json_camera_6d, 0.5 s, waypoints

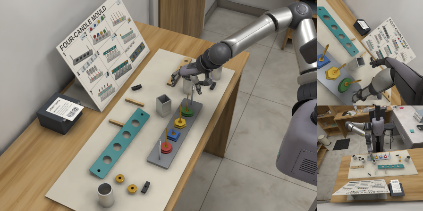R 98 -63 1326, 0 69 72, -90 -32 30, 81, tips 13 -10 103, 20 89 104, 5 90 105, -8 34 55. Base. Camera 1063, 0 -69 -72
{"arm": {"position": [0.098, -0.063, 1.326], "rotation": [-0.436, 0.649, -0.623, -0.900, -0.315, 0.301], "gripper": 0.081, "thumb": [0.013, -0.010, 0.103], "index": [0.020, 0.089, 0.104], "middle": [0.005, 0.090, 0.105], "ring": [-0.008, 0.034, 0.055]}, "base": [0.000, 0.000, 0.000]}

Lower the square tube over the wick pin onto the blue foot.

{"arm": {"position": [0.067, -0.065, 1.328], "rotation": [-0.608, 0.571, -0.552, -0.794, -0.439, 0.421], "gripper": 0.058, "thumb": [0.013, 0.005, 0.105], "index": [0.020, 0.075, 0.105], "middle": [0.005, 0.073, 0.105], "ring": [-0.008, 0.034, 0.055]}, "base": [0.000, 0.000, 0.000]}
